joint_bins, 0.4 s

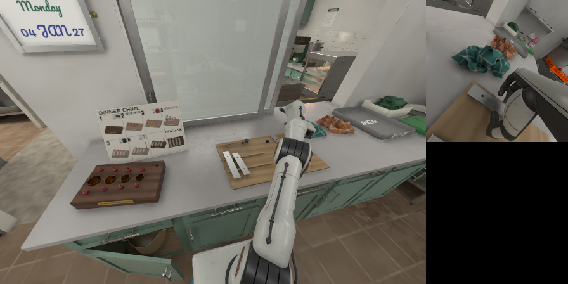R joints 39 59 39 -51 68 39, 664 -601 944, 0 -2 -100, 7 -100 2, 29, tips 23 31 155, 23 101 157, 9 62 105, -14 57 94, -30 55 85. Torso joints 486. Base. Camera 26 136 1563, 75 -16 -64, -21 -98 0

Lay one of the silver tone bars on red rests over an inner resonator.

128 131 131 127 123 135 54 128 128 128 128 128 128 128 128 128 128 128 128 128 128 128 128 128 128 128
